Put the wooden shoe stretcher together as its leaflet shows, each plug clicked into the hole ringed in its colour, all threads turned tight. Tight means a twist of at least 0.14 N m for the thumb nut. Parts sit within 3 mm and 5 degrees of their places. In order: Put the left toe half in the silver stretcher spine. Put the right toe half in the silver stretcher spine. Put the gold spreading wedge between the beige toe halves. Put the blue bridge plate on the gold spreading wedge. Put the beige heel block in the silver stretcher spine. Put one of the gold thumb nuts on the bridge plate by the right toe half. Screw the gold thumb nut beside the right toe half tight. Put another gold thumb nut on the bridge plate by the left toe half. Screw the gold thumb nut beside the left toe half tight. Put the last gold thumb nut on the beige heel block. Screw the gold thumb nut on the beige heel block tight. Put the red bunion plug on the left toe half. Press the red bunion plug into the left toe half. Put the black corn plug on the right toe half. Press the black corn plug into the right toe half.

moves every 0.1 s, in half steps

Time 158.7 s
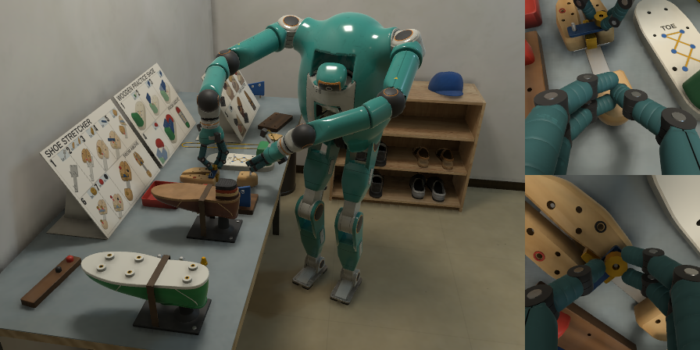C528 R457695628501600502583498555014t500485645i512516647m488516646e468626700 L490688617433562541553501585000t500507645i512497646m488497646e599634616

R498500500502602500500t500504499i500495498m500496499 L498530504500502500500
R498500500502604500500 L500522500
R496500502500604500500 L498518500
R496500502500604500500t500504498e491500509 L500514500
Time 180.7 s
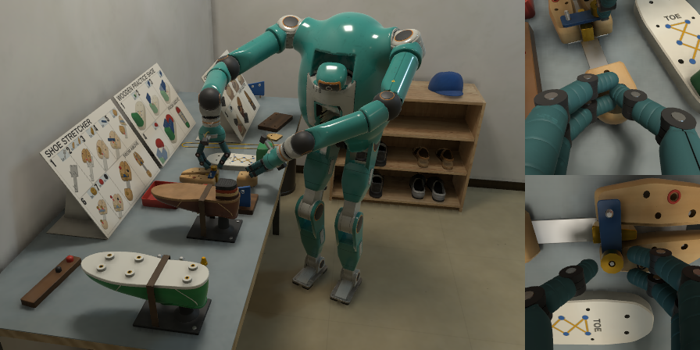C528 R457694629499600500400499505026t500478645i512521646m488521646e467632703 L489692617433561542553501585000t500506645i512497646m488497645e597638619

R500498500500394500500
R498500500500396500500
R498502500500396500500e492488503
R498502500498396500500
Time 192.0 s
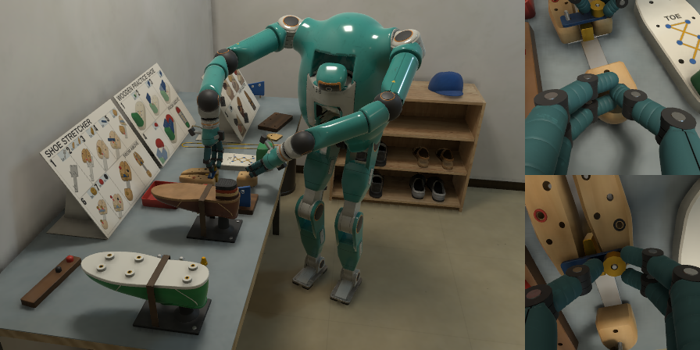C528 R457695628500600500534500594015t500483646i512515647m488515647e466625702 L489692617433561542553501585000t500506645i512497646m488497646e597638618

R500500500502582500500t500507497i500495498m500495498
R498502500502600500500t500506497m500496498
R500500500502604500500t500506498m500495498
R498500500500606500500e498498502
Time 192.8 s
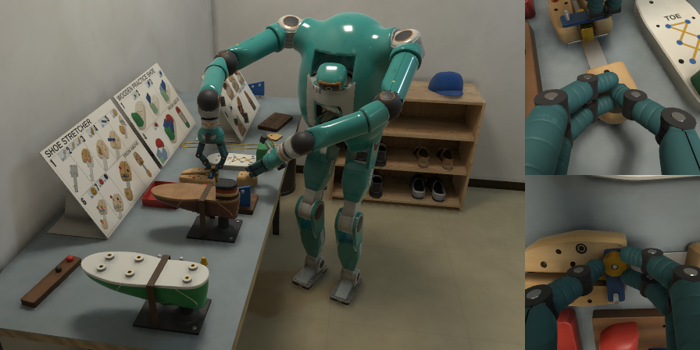C528 R456695629500600499597500476013t500485645i512515646m488515646e466627703 L489692617433561542553501585000t500506645i512497646m488497646e597638618

R500502500502606500500
R500500500500606500500i500493497e498500502
R500500500500606500500
R500500500500606500500
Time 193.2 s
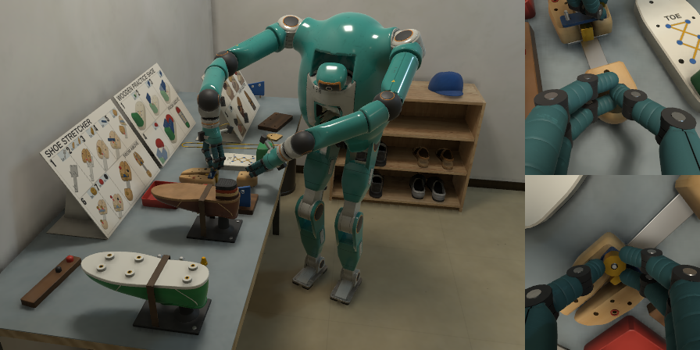C528 R457695629500600499552499415012t500484645i512514646m488514646e466628703 L489692617433561542553501585000t500506645i512497646m488497646e597638618

R500502500502606500500
R500500500502604500500
R500500500502606498500
R500502500500606500500e498502502
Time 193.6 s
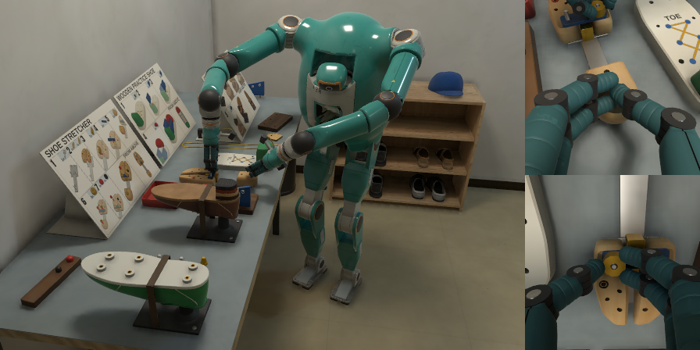C528 R457695629499600500477499403012t500484645i512514646m488514646e467630703 L489692617433561542553501585000t500506645i512497646m488497646e597638618

R500502500500606500500
R500500500500606500500
R500500500502600500500
R498500500502562500500
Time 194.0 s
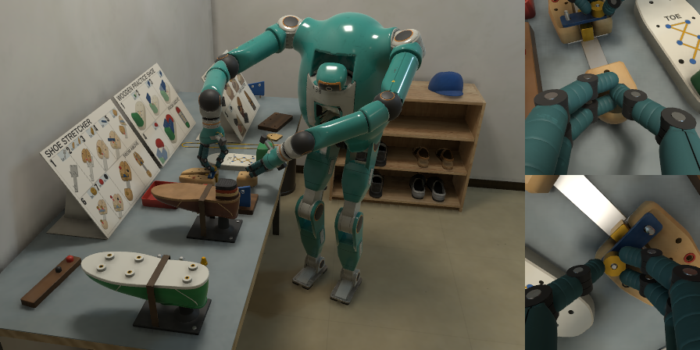C528 R457695629499600500416499446012t500484645i512514646m488514646e467631703 L489692617433561542553501585000t500506645i512497646m488497646e597638618

R498500500
hold
R498500500500500500500
Rt500507498i500495499m500496499
Rt500502499i500498499m500499499
Rt500499500i500501500m500501500
Rt500498500i500502500m500502500
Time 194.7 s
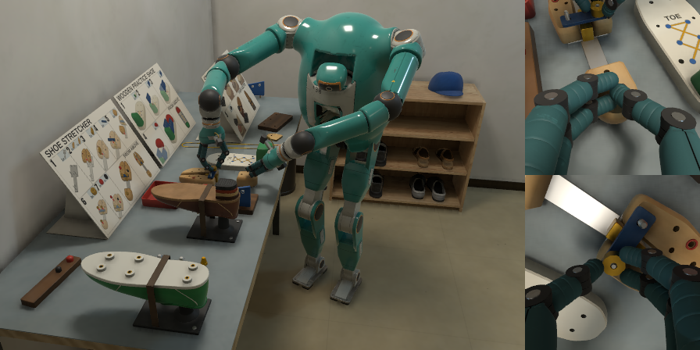C528 R457695629499600500411499455014t500483645i512514646m488514646e467631703 L489692617433561542553501585000t500506645i512497646m488497646e597638618

Rt500497500i500503500m500503500
R500502500t500496500i500504500m500505500
Rt500495500i500506500m500506500
Rm500505500
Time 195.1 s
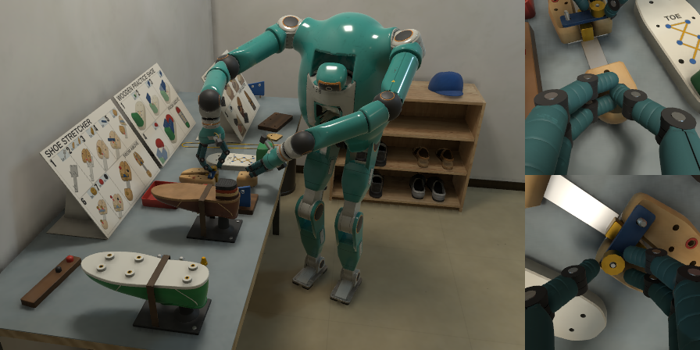C528 R457695629499600500411499455023t500479645i512519646m488519646e467631703 L489692617433561542553501585000t500506645i512497646m488497646e597638618

hold
hold
Ri500501500
Rm500501500
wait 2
R502500498t500505500i500495500m500496500
hold
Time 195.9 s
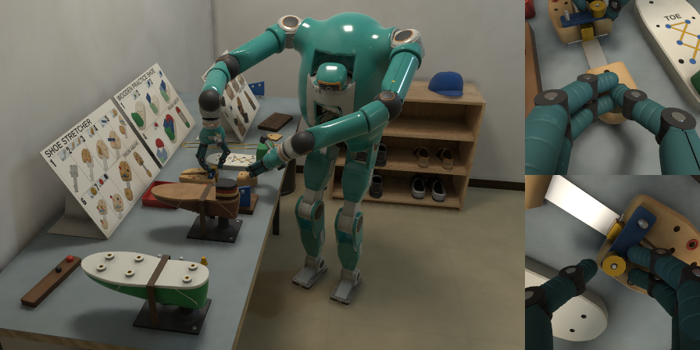C528 R457695629499600500411499455025t500479645i512520647m488521646e467631703 L489692617433561542553501585000t500506645i512497646m488497646e597638618

R502498498t500505500i500495500m500496500
Rt500505500i500495500m500496500
R500500498t500505500i500495500m500496500
Rt500505500i500495500m500496500
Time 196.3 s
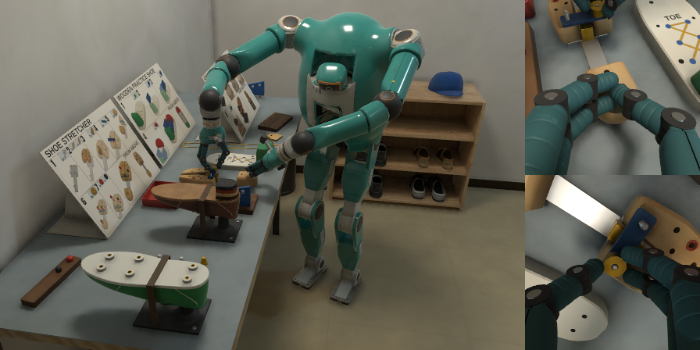C528 R458695629499600500411499455015t500484646i512515647m488517646e467631703 L489692617433561542553501585000t500506645i512497646m488497646e597638618

Rt500500499i500499500m500496500
R498502500500508500500t500506497i500495498m500496499
R500502500500546500500t500518492i500487494m500488495
R500500498500580500500t500528485i500479490m500480491
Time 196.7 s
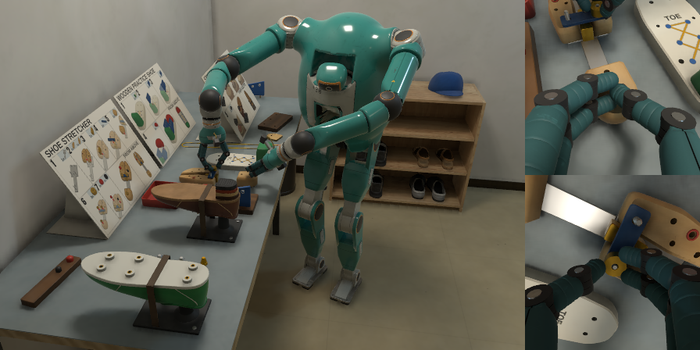C528 R458695629499600500403499475011t500486645i512514646m488515646e467631703 L489692617433561542553501585000t500506645i512497646m488497646e597638618

R500500498500560500500t500529484i500478490m500479490
R498502498500524500500i500477489m500479490
R500506500t500521488
hold
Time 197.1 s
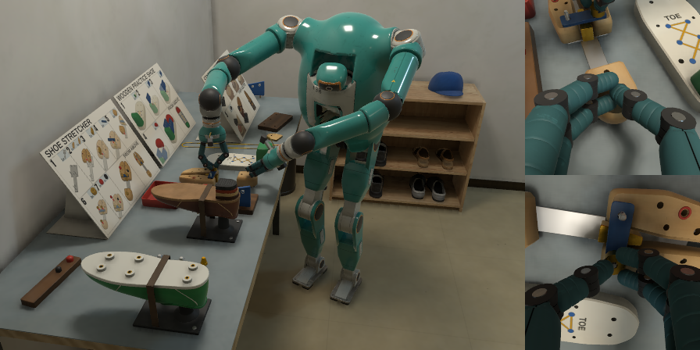C528 R457695628499600500400499495002t500492642i512511645m488512645e468632703 L490692617433561542553501585000t500506645i512497646m488497646e597638618

Rt500521488i500480491
Rt500513493i500487494m500488495
Rt500497500i500501499m500501499
Rt500486503i500510501m500510501
Rt500483504i500512502m500511502
Rt500481504i500513502m500512502
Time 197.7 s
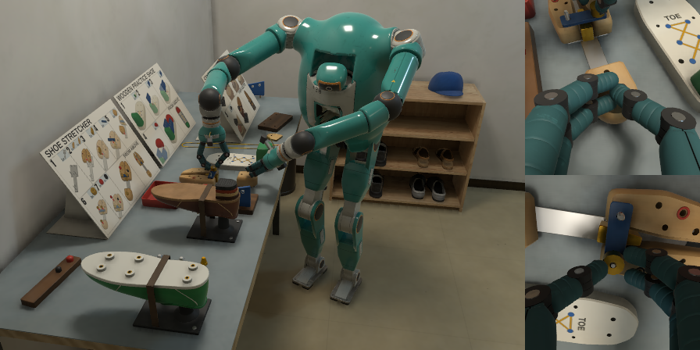C528 R457695628499600500400499495021t500482644i512520646m488520646e468632703 L490692617433561542553501585000t500506645i512497646m488497646e597638618

Rt500482504i500505501m500505501
Rt500495501i500501500m500501500
Rt500502500
hold
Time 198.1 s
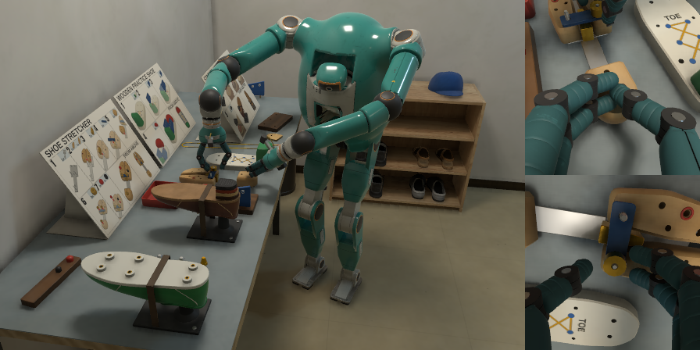C528 R458695628499600500400499494033t500473646i512523647m488523647e468632703 L490692617433561542553501585000t500506645i512497646m488497646e597638618

R500500500500492500500
R500500500500454500500t500502500e496490500
R498500500500414500500
R498498500500394498500
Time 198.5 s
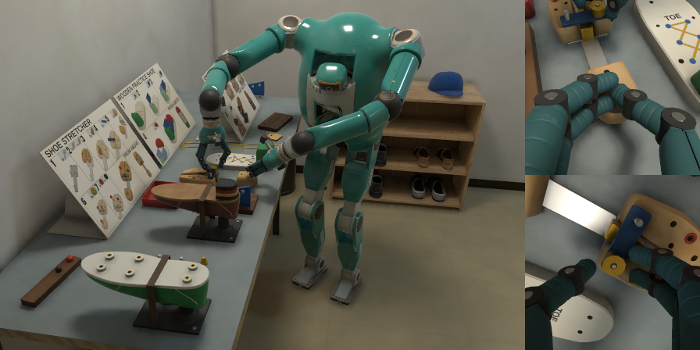C528 R457695629499600500412499453029t500476646i512523647m488523647e467631703 L490692617433561542553501585000t500506645i512497646m488497646e597638618

R500500500500392498500
R498500500498392500500
R498500500498390500500
R498502500500390500500e498490498
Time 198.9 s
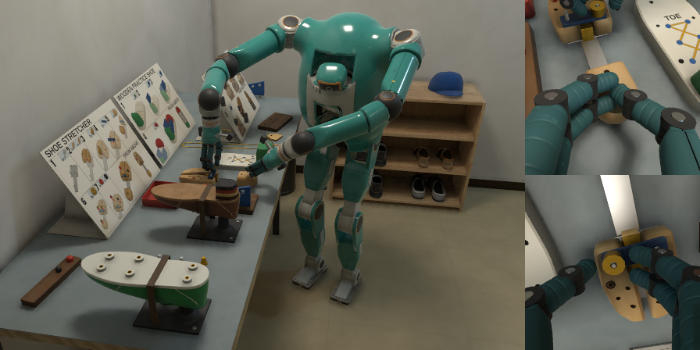C528 R457695629500600499463499407029t500477646i512523647m488523647e467630703 L490692617433561542553501585000t500506645i512497646m488497646e597638618

R498504498500390500500
R498504498500390500500
R500504498500398500500
R500502498500436500500
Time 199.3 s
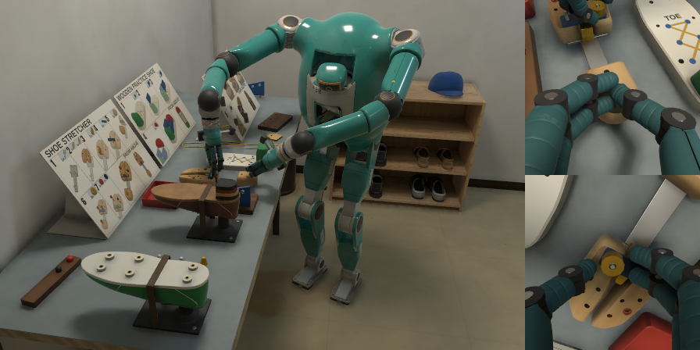C528 R457695628500600500546500411029t500477646i512523647m488523647e467628702 L490692617433561542553501585000t500506645i512497646m488497646e597638618

hold
R500502500500496500500
hold
Rt500505500i500495500m500496500
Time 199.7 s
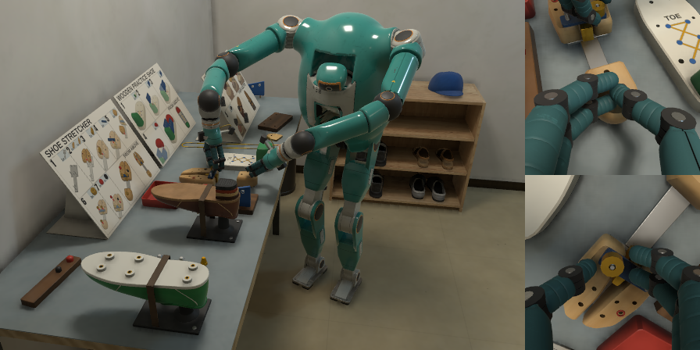C528 R457695628500600500550500413029t500477646i512523647m488523647e467628702 L490692617433561542553501585000t500506645i512497646m488497646e597638618

R498500502t500506500m500495500
R498502504t500506500i500494500m500495500
R498502502t500506500i500494500m500495500
Rt500506500i500494500m500495500
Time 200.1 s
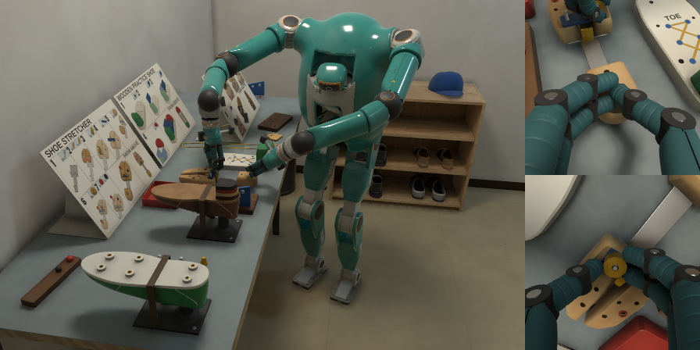C528 R457696629500600500550500413016t500484646i512516647m488517647e466629703 L490692617433561542553501585000t500506645i512497646m488497646e597638618

Rt500501500i500494500m500495500
Rt500503499i500498499m500499499
Rt500514494i500491496m500491496
R498502500500508500500t500525487i500483492m500483493
R500500500500546500500t500531482i500477489m500478490
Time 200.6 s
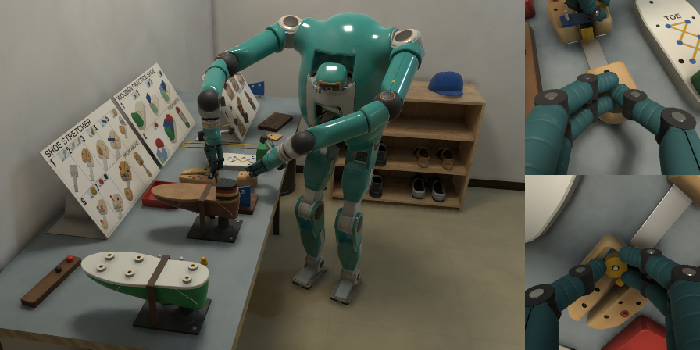C528 R457696629500600500544500410011t500486645i512513646m488515646e466629703 L490692617433561542553501585000t500506645i512497646m488497646e597638618

R500500500500578500500m500478490e500498500
R500500498500560500500
R498498498500524500500t500528484m500477490
hold
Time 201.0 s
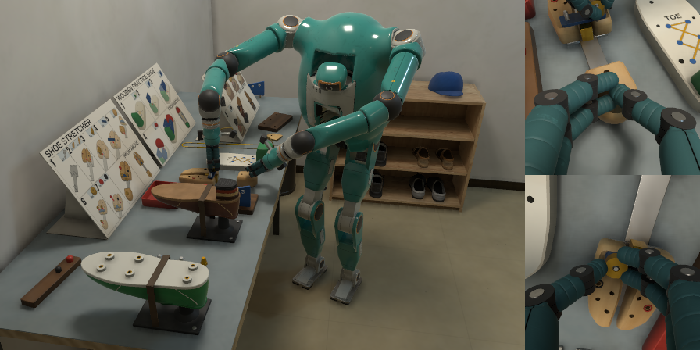C528 R457696629500600500511500401009t500487645i512512646m488515646e466629703 L489692617433561542553501585000t500506645i512497646m488497646e597638618

hold
R498500500500524500500
R498500500502544500500
R498498500502532500500
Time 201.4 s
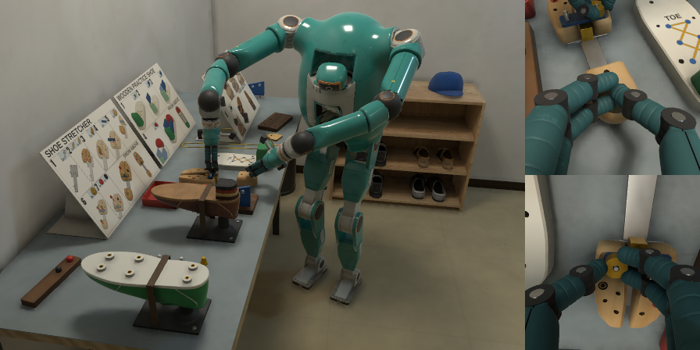C528 R457696629500600500492500400009t500487645i512512646m488515646e467629703 L489692617433561542553501585000t500506645i512497646m488497646e597638618

R498498500500512500500 Lt500498500m500501500
R498500502
Lt500497499
hold
hold
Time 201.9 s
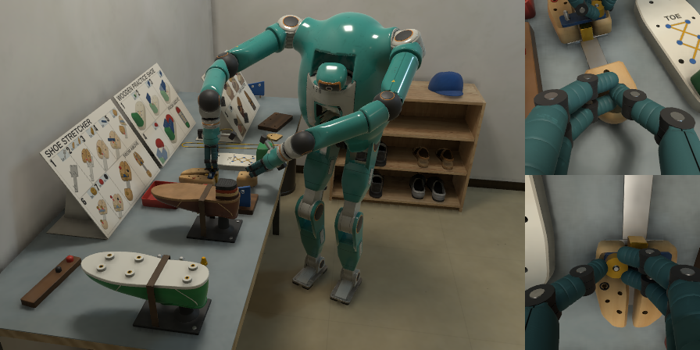C528 R457696629500600499490499400009t500487645i512512646m488515646e466629704 L490692617433561542553501585000t500506645i512497646m488497646e597638618

R498500500502524500500
R500500502502544500500 Lm500502499
R498498502500534500500
hold
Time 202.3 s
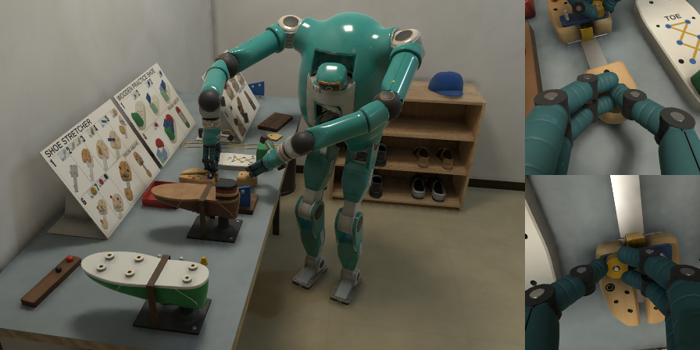C528 R457696629500600500471500404009t500487645i512512646m488515646e466630704 L489692617433561542553501585000t500506645i512497646m488497646e597638618

R498500500
Rm500476488
hold
R498500500502508500500
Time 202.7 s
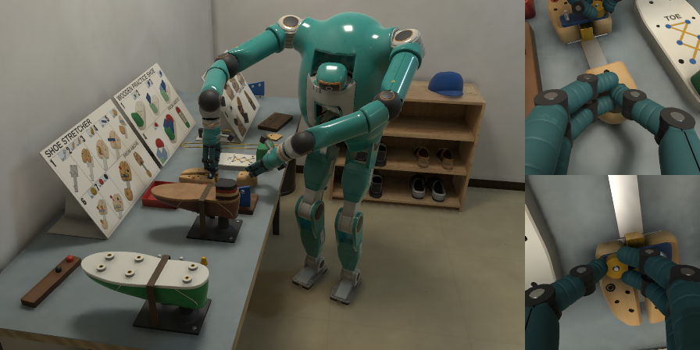C528 R457696629500600499469499405009t500487645i512512646m488515646e466630704 L489692617433561542553501585000t500506645i512497646m488497646e597638618

R498498502502528500500
R500498502500540500500
R498500502500528500500
hold
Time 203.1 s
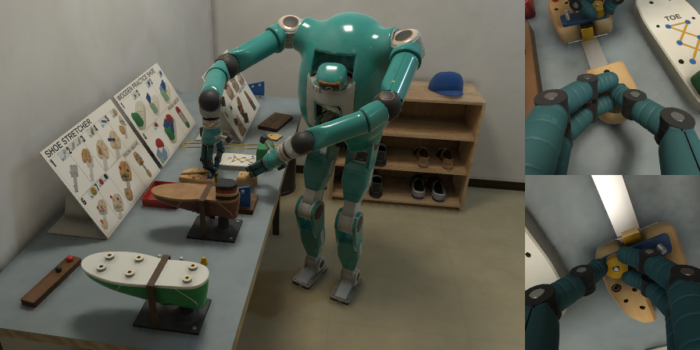C528 R458696629500600499451499413009t500487645i512512646m488515646e466630704 L489692617433561542553501585000t500506645i512497646m488497646e597638618

hold
R498498502502526500500
R500498502502544500500
R500500502500534500500
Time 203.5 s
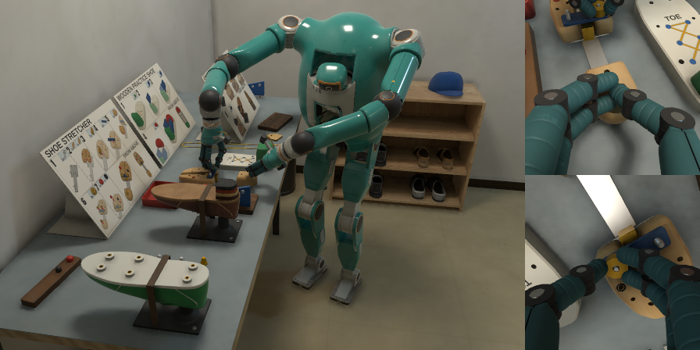C528 R458696629500600500436500423009t500487645i512512646m488516646e467631704 L489692617433561542553501585000t500506645i512497646m488497646e597638618

hold
hold
hold
R498498502502524498500
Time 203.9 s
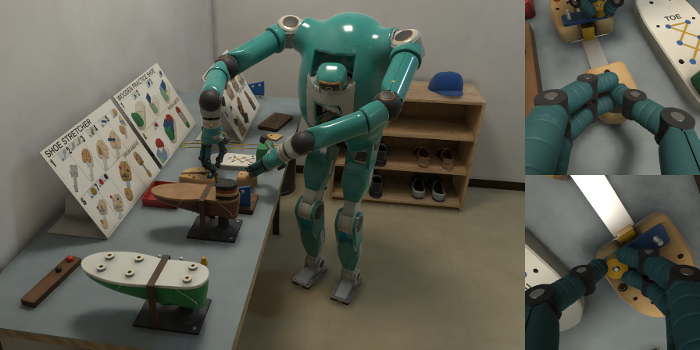C528 R458696629500600499434499425009t500487645i512512646m488516646e466631704 L489692617433561542553501585000t500506645i512497646m488497646e597638618

R500498502502544498500e496496500
R500500502500534500500
hold
R498500500500504500500
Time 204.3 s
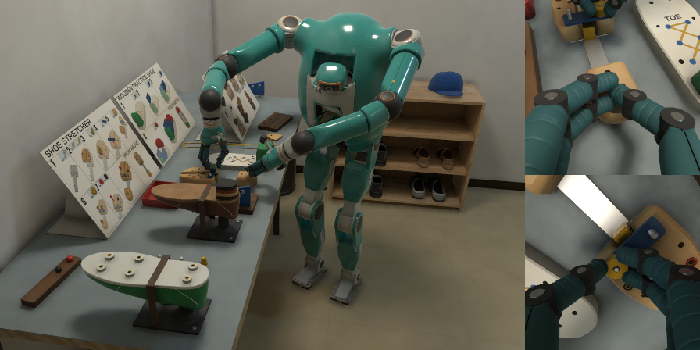C528 R458696630500600499420500440009t500487645i512511646m488516646e466631704 L489692617433561542553501585000t500506645i512497646m488497646e597638618

Rt500527485i500481491m500474488
hold
Lt500498499i500502499m500501500
Rt500519491i500488494m500483493
Rt500505498i500497499m500496499
Rt500499500i500501500m500501500
Rt500498500i500502500m500502500
Rt500497500i500503500m500503500
Rt500495500i500507500m500505500
Rt500492500i500510500m500506500
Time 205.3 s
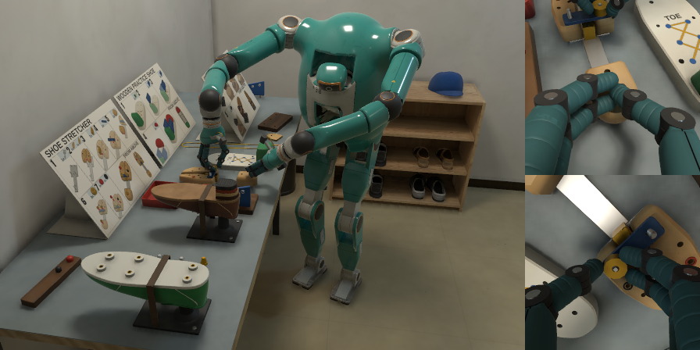C528 R458696630500600499420500441018t500482645i512515646m488520647e466631704 L489692617433561542553501585000t500506645i512497646m488497646e597638618

Rt500494500i500510500m500503500 Lt500497499m500502499
Ri500505500
Ri500501500m500499500
hold
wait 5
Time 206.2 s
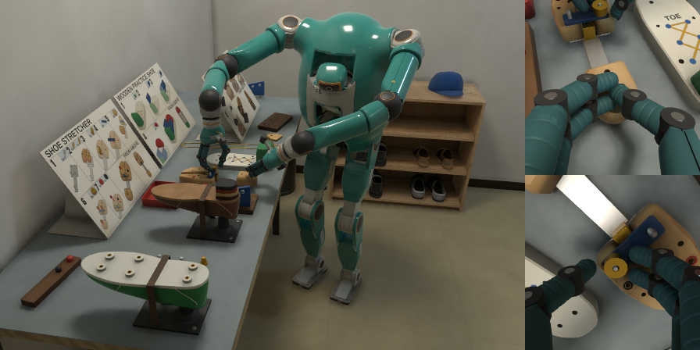C528 R458696630500600499420500441029t500476645i512523646m488522647e466631704 L489692617433561542553501585000t500506645i512497646m488497646e597638618

R498498500t500505500i500496500m500495500
hold
R498498500t500505500i500496500m500495500
Rt500505500i500496500m500495500 Lt500498499m500501500
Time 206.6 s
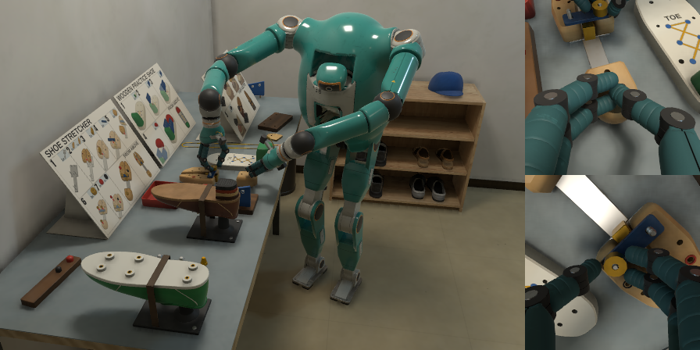C528 R458695630500600499420500441020t500482645i512519646m488518647e466631704 L489692617433561542553501585000t500506645i512497646m488497646e597638618

Rt500505500i500496500m500495500
Rt500505500i500496500m500495500
Rt500499500i500496500m500500499
R498500498500506500500i500496500m500500499
R500500498502536500500t500507498i500496499m500493498
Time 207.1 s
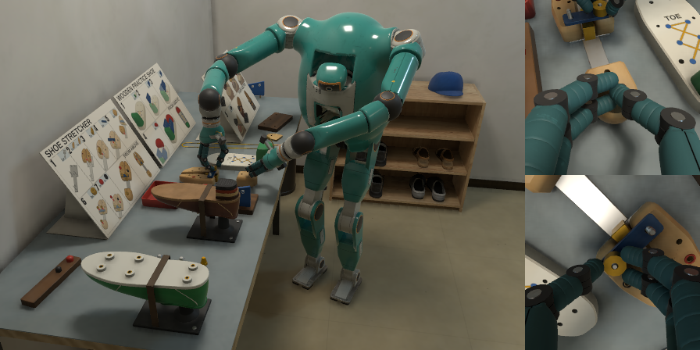C528 R457695630500600499419500442016t500483646i512515647m488516647e466630704 L489692617433561542553501585000t500506645i512497646m488497646e597638618

R500500500502562500500t500519492i500489496m500485495
R500502500500546500500t500521491i500489495m500484494
R498502500500518500500t500520490i500487494m500484493
Rt500520490i500487494m500481492
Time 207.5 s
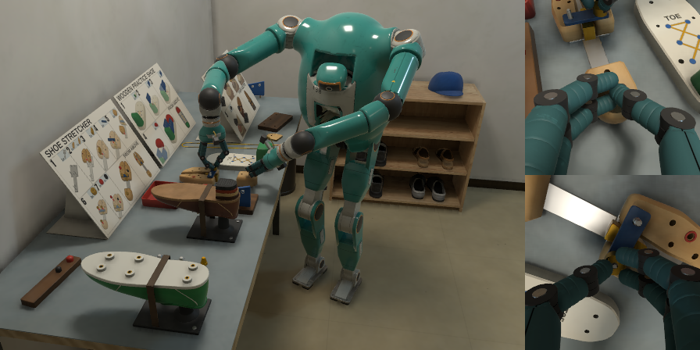C528 R458694629500600499405500468003t500492643i512511645m488513646e466631704 L489692617433561542553501585000t500506645i512497646m488497646e597638618

Rt500513493i500490495m500485494
hold
Rt500507496i500495497m500491496 Lt500498499
Rt500494501i500504500m500502499
Rt500485503i500511502m500509501
Rt500483503i500512502m500511501
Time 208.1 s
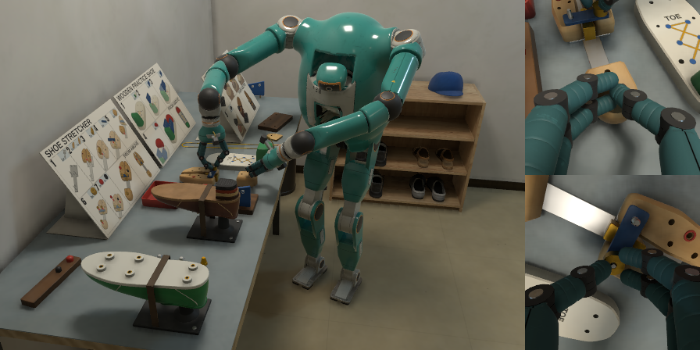C528 R457694629500600499405500469011t500489642i512516646m488517646e466631704 L489692617433561542553501585000t500506645i512497646m488497646e597638618

Rt500482504i500510502
Rt500487503i500504501m500504501
Rt500497501i500501500m500501500
Rt500502500
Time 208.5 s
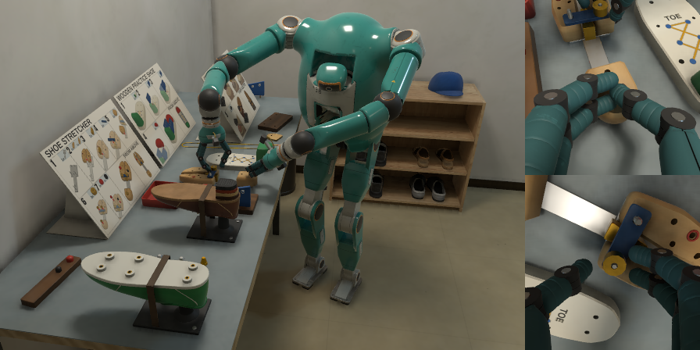C528 R457695630500600500405500469032t500473646i512523647m488523647e466631704 L489692617433561542553501585000t500506645i512497646m488497646e597638618

hold
hold
hold
R500502498t500506500i500495500m500495500
R502504498
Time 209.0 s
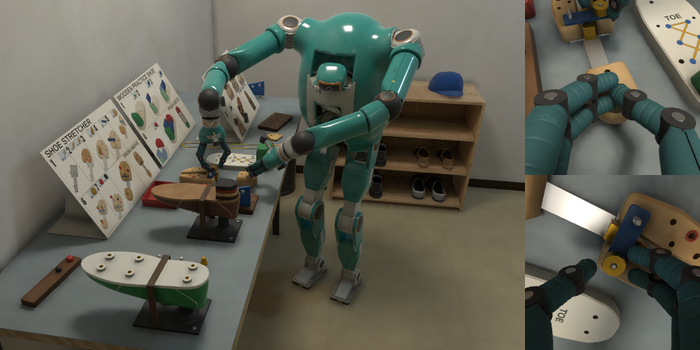C528 R457695630500600500405500469025t500478646i512520646m488521646e466631704 L489692617433561542553501585000t500506645i512497646m488497646e597638618

Rt500506500
Rt500506500i500495500m500495500
R500502500t500506500i500495500m500495500
Rt500506500i500495500m500495500
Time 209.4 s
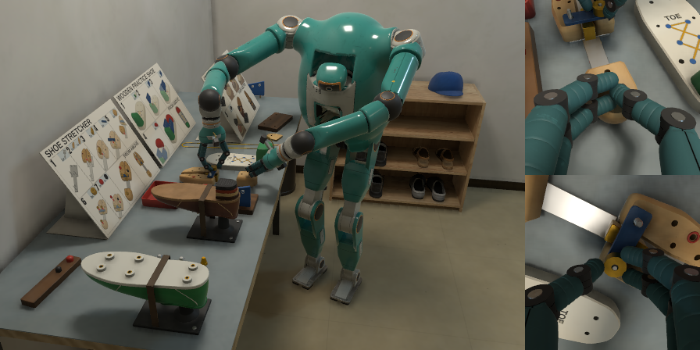C528 R458695629500600500405500469014t500484646i512515647m488516647e466631704 L489692617433561542553501585000t500506645i512497646m488497646e597638618

Rt500500499i500498500m500500499
R498502500500506500500t500512495i500492497m500491497
R498502500500534500500t500523488i500484493m500483493
R500502500500560500500t500527485i500481491m500480491
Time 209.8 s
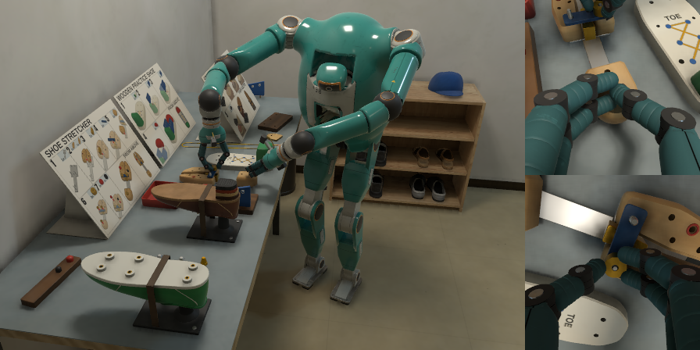C528 R458696629500600499401500485011t500486645i512512646m488515646e466632704 L489692617433561542553501585000t500506645i512497646m488497646e597638618

R500500500500546500500t500522489i500486494m500484493
R498500500500520500500t500523488i500485493m500481492
Rt500526486i500483492m500478490
Rt500528484i500481491m500475489
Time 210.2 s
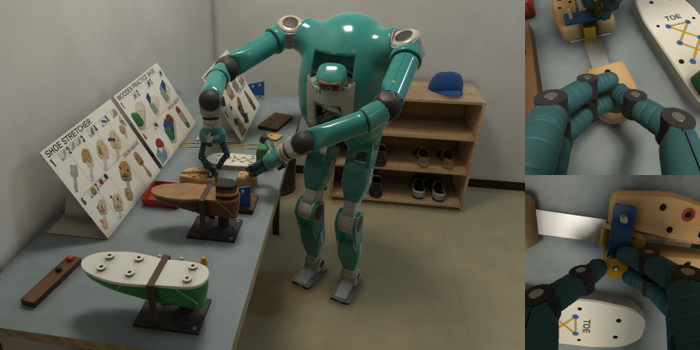C528 R458696629500600499400500500010t500486645i512512646m488516646e467633704 L489692617433561542553501585000t500506645i512497646m488497646e597638618

R498500500502504500500
R500500500502522500500
R500500500500540500500m500475488
R500504502500532500500i500488494m500472486
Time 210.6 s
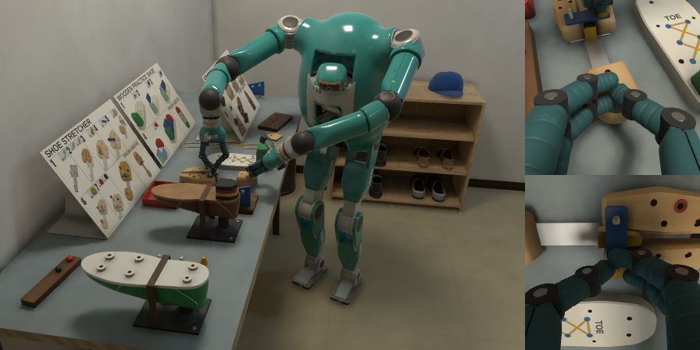C528 R458695629500600499402500518000t500494642i512504643m488517647e467633704 L489692617433561542553501585000t500506645i512497646m488497646e597638618

Rt500521488i500488494m500474488
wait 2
Rt500518490i500491495m500476489
Rt500505497i500501499m500487494
Rt500489503i500513503m500499499
Rt500484504i500517504m500504499
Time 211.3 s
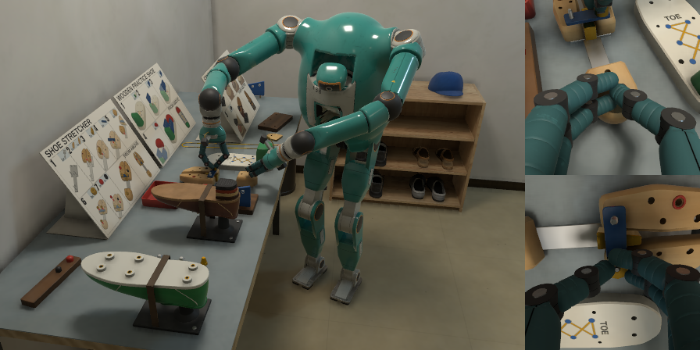C528 R458695629500600499402501520003t500493641i512506642m488519647e467633704 L489692617433561542553501585000t500506645i512497646m488497646e597638618

Rt500481505i500520505
Rt500481504i500519504m500503499
Rt500492501i500508501
Rt500499500i500501500
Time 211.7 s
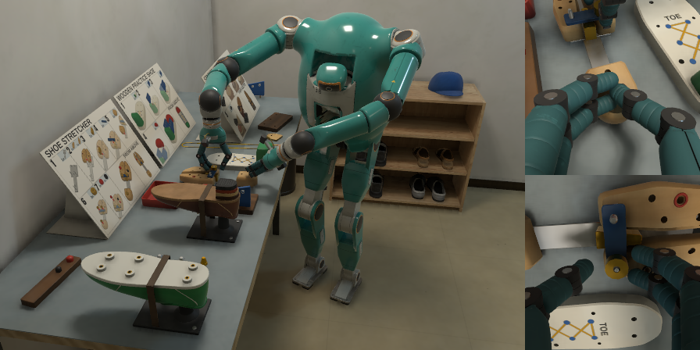C528 R458696629500600499402500520033t500474646i512525647m488522646e467633704 L489692617433561542553501585000t500506645i512497646m488497646e597638618

Rt500503500i500497500m500500501
hold
R500492500t500502500i500497500
R500480500m500499500
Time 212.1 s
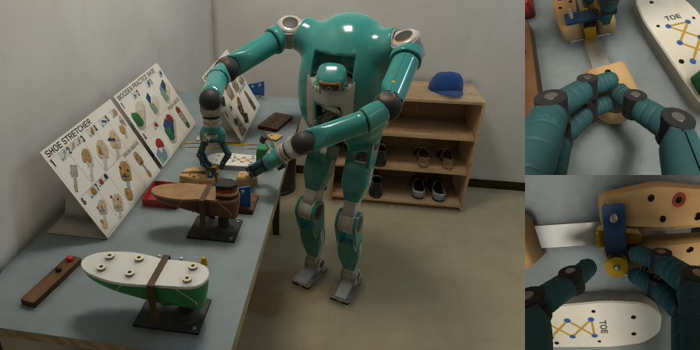C528 R458695629500600499402500520028t500477646i512522647m488522647e467633704 L489692617433561542553501585000t500506645i512497646m488497646e597638618

R500472500
R500472500
R500480500e496482498
R500492500e498488498
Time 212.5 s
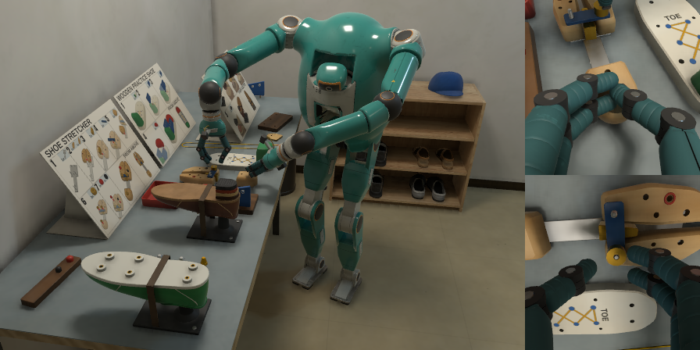C528 R458689629500600499402500520027t500477646i512521647m488522647e466630704 L489692617433561542553501585000t500506645i512497646m488497646e597638618

hold
hold
hold
R498480502500502500500t500498500i500502500m500502500 L502500500
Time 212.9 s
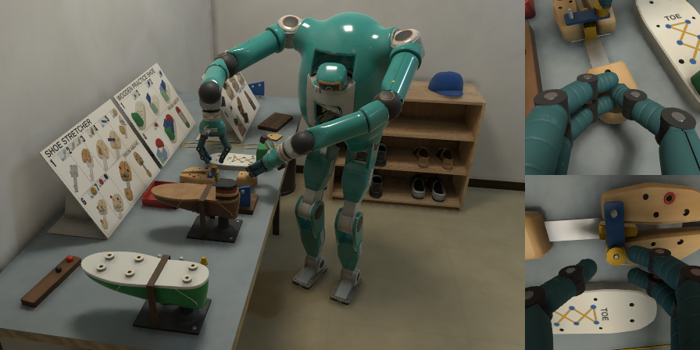C528 R458689629500600499402500520027t500477646i512521647m488522647e466629704 L489692617433561542553501585000t500506645i512497646m488497646e597638618

R496454504500504500500 L502492500
R495424507500508500500t500499500 L500480500
R493408513502510500500 L500468500500498500500
R488398521502512500500 L506456499500494500500
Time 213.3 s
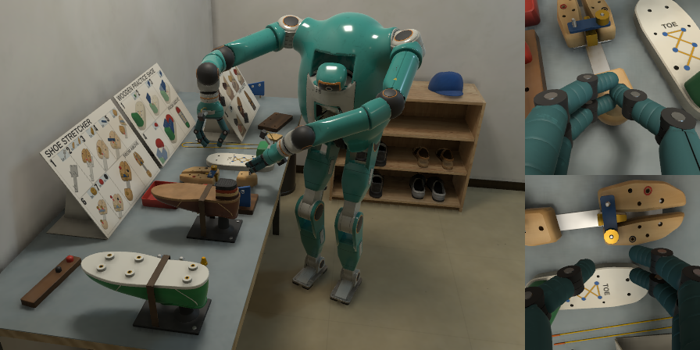C528 R457672631500600499404500527031t500475646i512523647m488523647e463623706 L490687617433562541552501585000t500506645i512497646m488497646e598635617

R483400534502516500500 L516446494500488498500
R477410553502520500500e468456541 L543444484500480498500
R469426571502524500500e458448562 L572446475500474500500e599438460
R462444586502526500500e456444583 L591456469500472500500
